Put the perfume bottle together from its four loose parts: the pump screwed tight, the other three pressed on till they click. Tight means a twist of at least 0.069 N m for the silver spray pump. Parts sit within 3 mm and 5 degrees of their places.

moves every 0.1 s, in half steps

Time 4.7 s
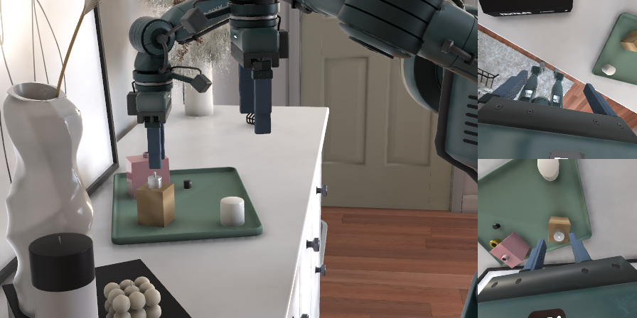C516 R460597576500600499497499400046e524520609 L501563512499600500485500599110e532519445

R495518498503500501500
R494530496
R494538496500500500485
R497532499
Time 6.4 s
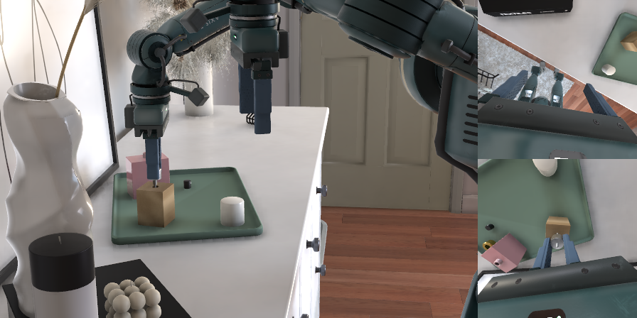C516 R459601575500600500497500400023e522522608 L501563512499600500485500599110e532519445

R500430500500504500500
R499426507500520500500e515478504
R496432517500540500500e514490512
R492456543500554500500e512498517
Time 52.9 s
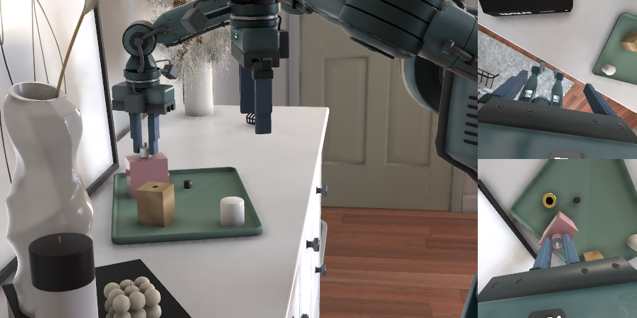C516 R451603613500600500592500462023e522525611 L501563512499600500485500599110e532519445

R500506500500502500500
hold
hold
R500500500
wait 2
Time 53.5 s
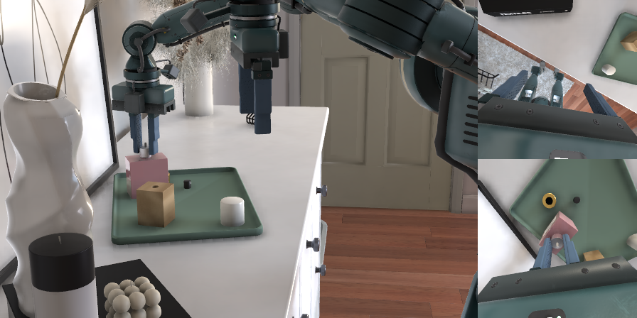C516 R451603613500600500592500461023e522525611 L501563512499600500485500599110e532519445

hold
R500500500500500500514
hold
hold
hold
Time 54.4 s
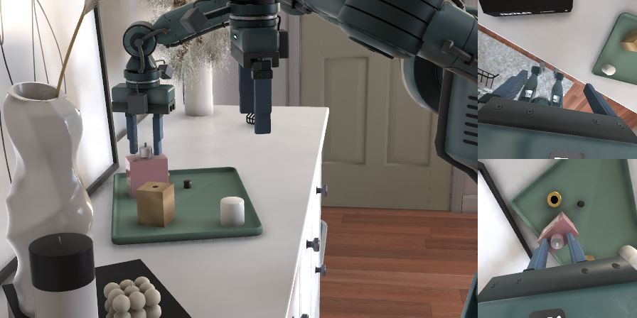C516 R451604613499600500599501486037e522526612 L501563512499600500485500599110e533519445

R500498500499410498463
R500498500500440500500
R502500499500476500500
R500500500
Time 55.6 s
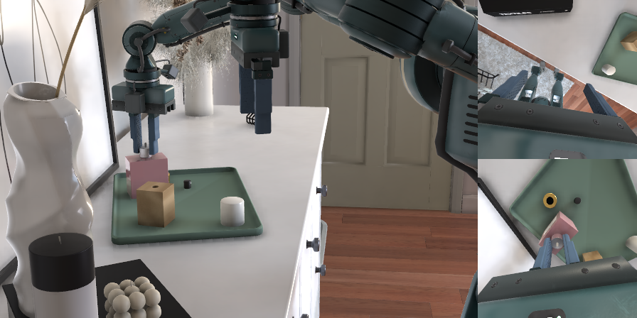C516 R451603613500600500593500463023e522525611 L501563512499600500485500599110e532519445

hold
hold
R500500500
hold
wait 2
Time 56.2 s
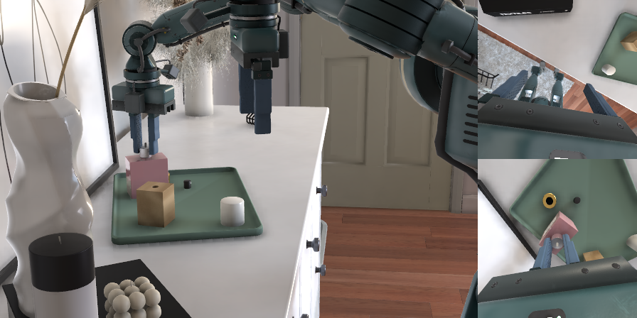C516 R451603613500600500593500462023e522525611 L501563512499600500485500599110e532519445

R500500500500500500514
hold
hold
hold
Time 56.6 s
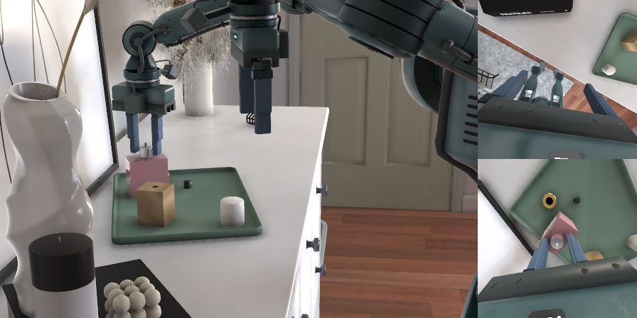C516 R451603613500600500593500462037e522525611 L501563512499600500485500599110e532519445

R498500501500498500500
R500502500500468500500
R502504499500432500500
R500502500499414498500
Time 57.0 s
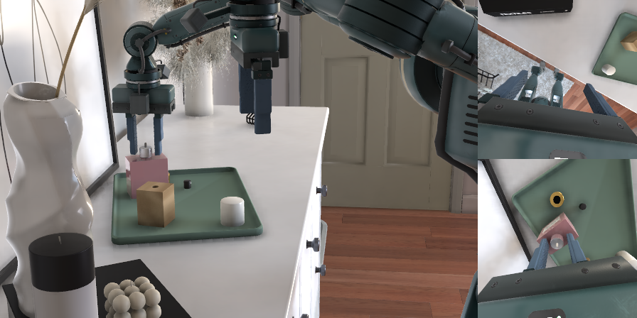C516 R451604613499600500600501495037e523526612 L501563512499600500485500599110e532519445

R500498500499412498463
R501498502500440500500
R500500500500476500500
hold
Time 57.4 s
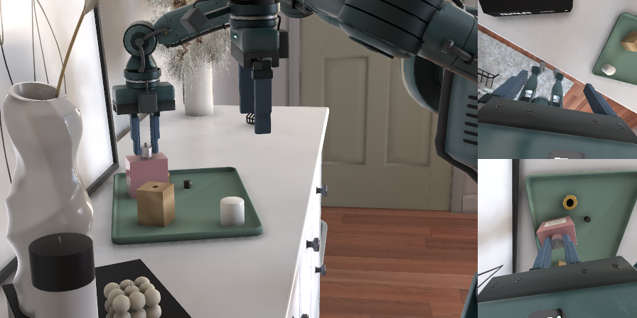C516 R451603613500600500595501531023e523527613 L501563512499600500485500599110e532519445

hold
R500500500500500500500
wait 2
R500506500500538500500
R500512500501578502500
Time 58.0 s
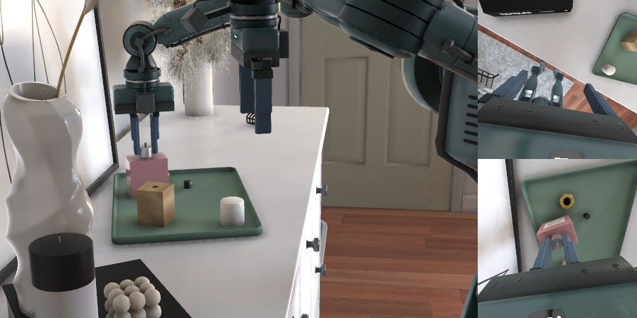C516 R451603613500600500599500512023e523527613 L501563512499600500485500599110e532519445

R500510500501592502500
R500508500498586501500e500496496
R500506500498554501500
hold
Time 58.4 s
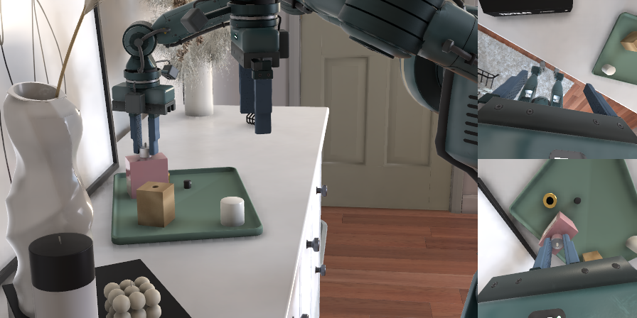C516 R451604613500600500593500463023e522526611 L501563512499600500485500599110e532519445

hold
hold
R500500500500500500500
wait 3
R500500500500500500514
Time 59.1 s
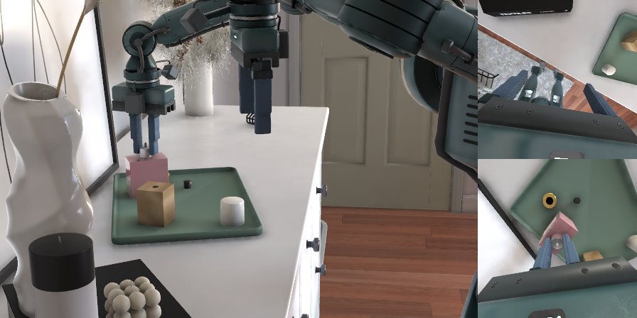C516 R451604613500600500593500463023e522525611 L501563512499600500485500599110e532519445

hold
hold
hold
R500502500500484500500
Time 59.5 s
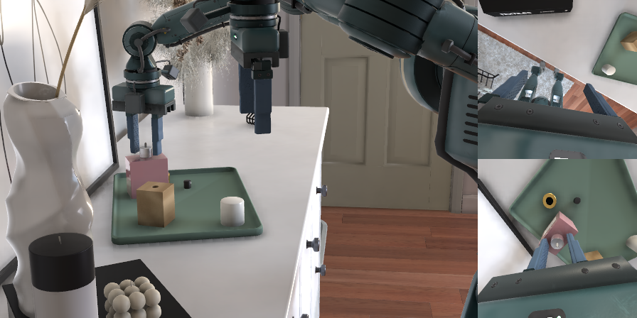C516 R451604613500600500593500463037e522525611 L501563512499600500485500599110e532519445

R500504500500444500500
R500506500500410500500
R500504500502398499500
R500500500501396497500
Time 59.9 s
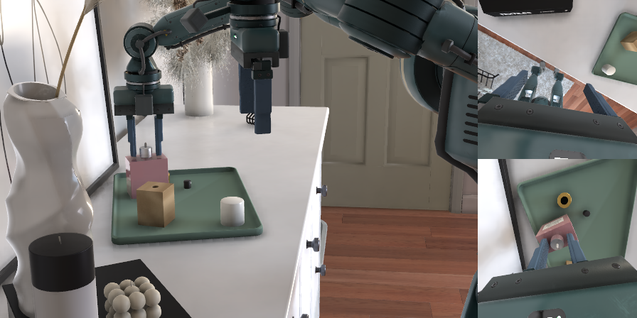C516 R451604613499600500598501520037e523527613 L501563512499600500485500599110e532519445

R500498500499394498500
R501500502499394498500
R501500502502394499500e504514515
R500500500502396499500
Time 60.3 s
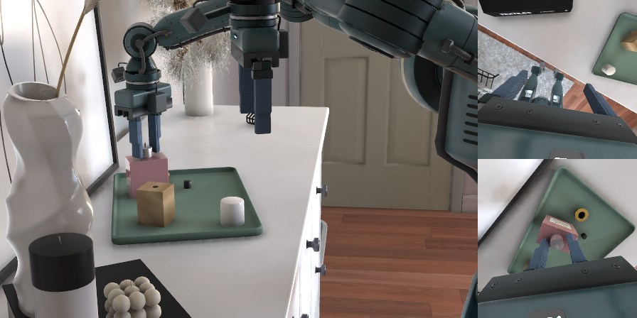C516 R451604614500600500553500585037e523530616 L501563512499600500485500599110e532519445

R500500500499396498500
R499500498499396498500
R500500500499394498500
R500500500501394497500
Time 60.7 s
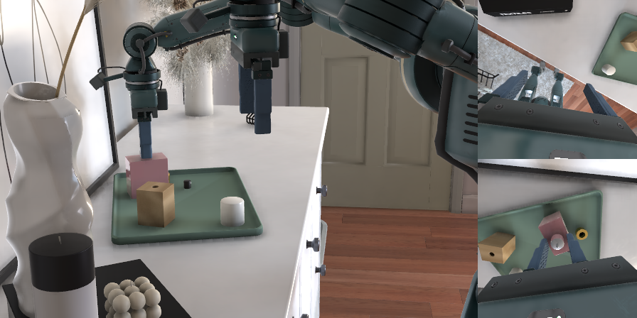C516 R451604613500600499476501597037e523532617 L501563512499600500485500599110e532519445

R500498500502394499500
R500498500499396498500e504512509
R500500500499396498500
R500502500499394498500
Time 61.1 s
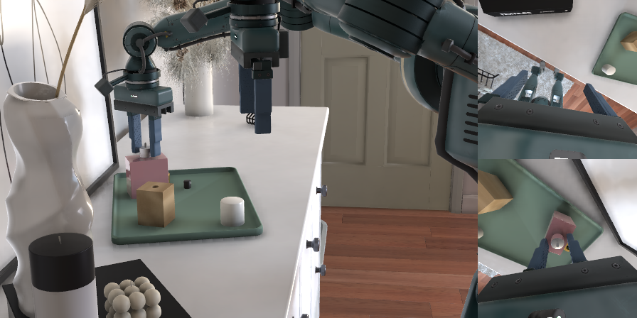C516 R451604613501600500414501551037e524534618 L501563512499600500485500599110e532519445

R500500500499394498500e499498498
R501498502500412500463
R500498500500452500500
hold
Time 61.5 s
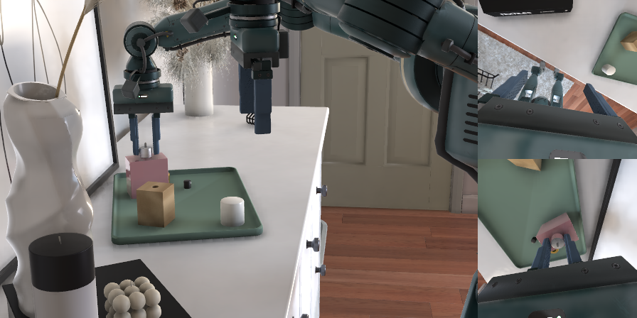C516 R451604614500600500400500492023e524534619 L501563512499600500485500599110e532519445

hold
hold
hold
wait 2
R502508499500540500500
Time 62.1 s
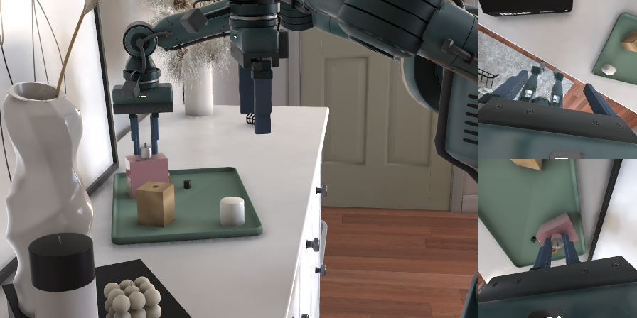C516 R451604614500600500400500492023e524534618 L501563512499600500485500599110e532519445

R502512499501582502500
R500510500501596502500
R500508500500588500500
R500506500500556500500
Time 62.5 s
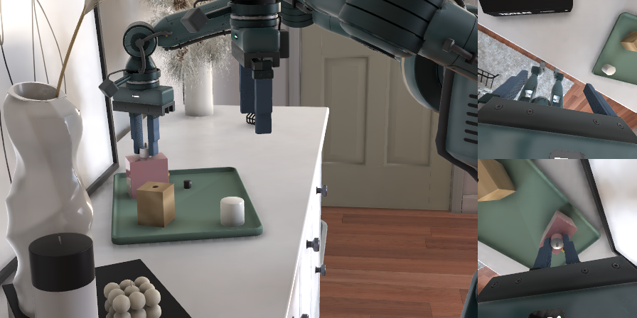C516 R451604614501600500415500553023e523532617 L501563512499600500485500599110e532519445

hold
hold
hold
R500500500
hold
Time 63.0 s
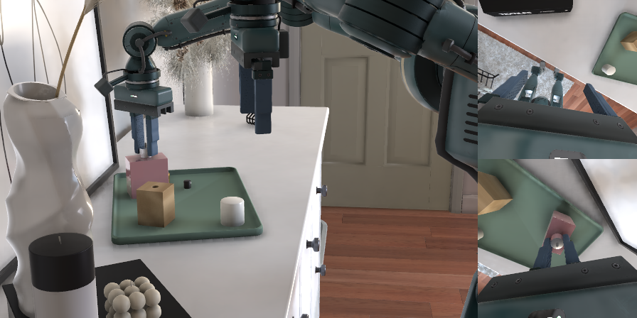C516 R451604613501600500420500560023e523531617 L501563512499600500485500599110e532519445

hold
hold
R500500500500500500514
hold
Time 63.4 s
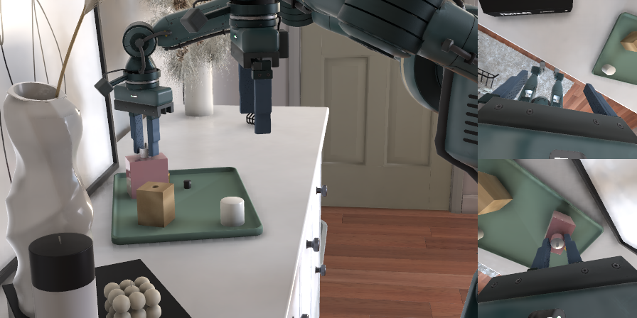C516 R451604613501600500420501560032e523531617 L501563512499600500485500599110e532519445

hold
hold
R498500501500500500463
hold
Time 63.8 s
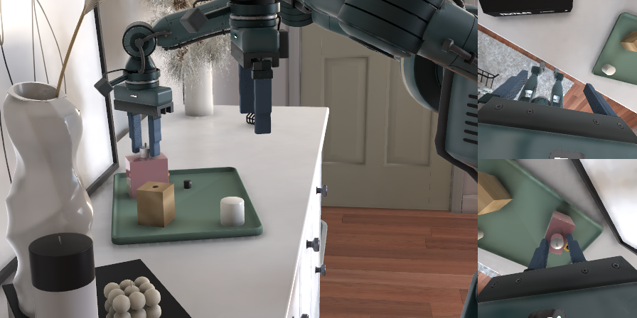C516 R451604614501600500420501560031e523531617 L501563512499600500485500599110e532519445

hold
hold
R500500500
hold
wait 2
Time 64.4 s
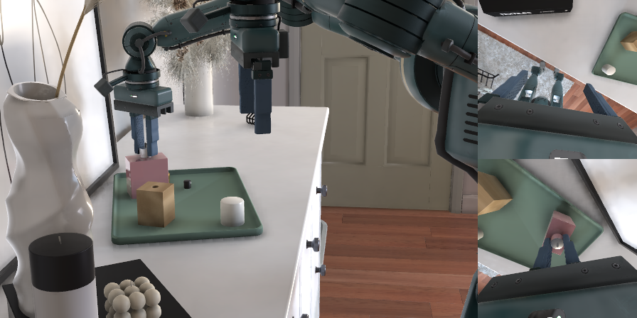C516 R451604613501600500420501560023e523531617 L501563512499600500485500599110e532519445

R500510500498540501500
R500518500499582503500
R500516500501596502500
R500514500500590500500
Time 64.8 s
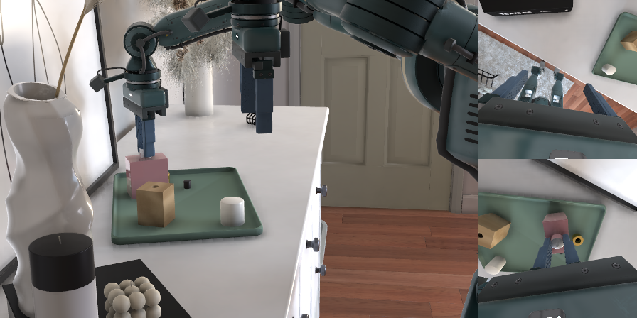C516 R451604613500600500465500594023e523530616 L501563512499600500485500599110e532519445

R500512500500556500500
hold
hold
hold
R500506500
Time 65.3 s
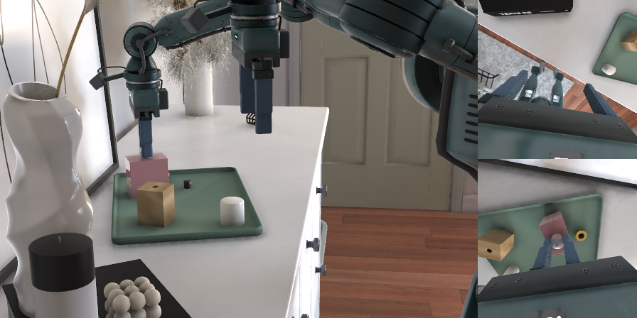C516 R451604613500600500480500598023e523529615 L501563512499600500485500599110e532519445

R500502500500502500514
hold
R500500500500500500500
hold
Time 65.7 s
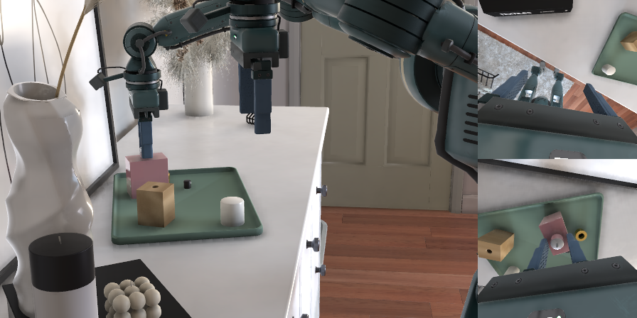C516 R451604613500600500481500598037e523529615 L501563512499600500485500599110e532519445

R500500500500500500463
hold
hold
hold
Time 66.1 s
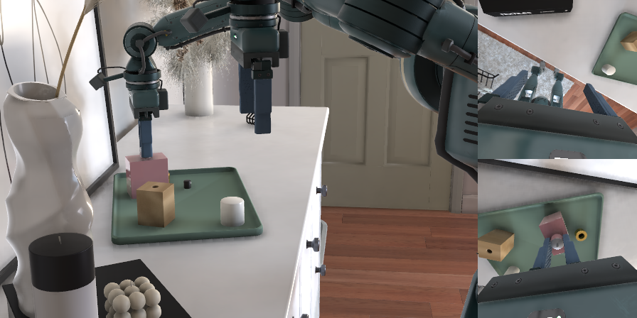C516 R451604613500600500481500598023e523529615 L501563512499600500485500599110e532519445

hold
hold
R500508500500540500500
R500512500500580500500
R500510500500596500500
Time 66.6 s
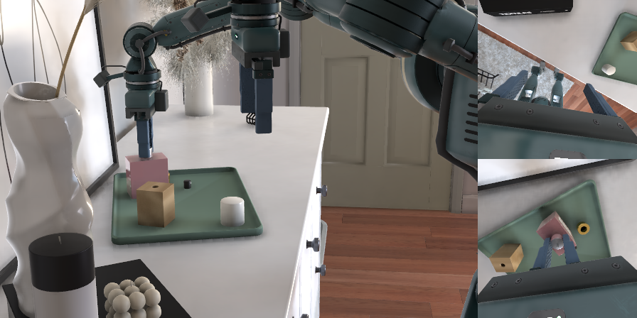C516 R451604613500600500519500598023e523528614 L501563512499600500485500599110e532519445

R500508500498590501500e498496496
R500508500500556500500e502500499
R500508500500520500500
hold
